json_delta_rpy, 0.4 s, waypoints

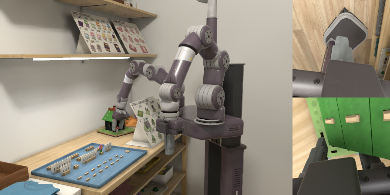R 256 -682 52, 12 -23 -97, -89 -46 1, 55. L 300 299 194, 0 0 -100, 48 -88 0, 0. Base. Camera 744 1283 550, -33 -93 -14, -94 34 -1

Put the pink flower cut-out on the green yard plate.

{"right": {"position": {"x": 26.6, "y": 31.4, "z": 33.4}, "rotation": {"roll": 0.3, "pitch": 0.2, "yaw": 1.0}}, "left": {"position": {"x": -0.5, "y": 0.6, "z": 0.0}, "rotation": {"roll": 0.0, "pitch": -0.1, "yaw": 0.0}}}
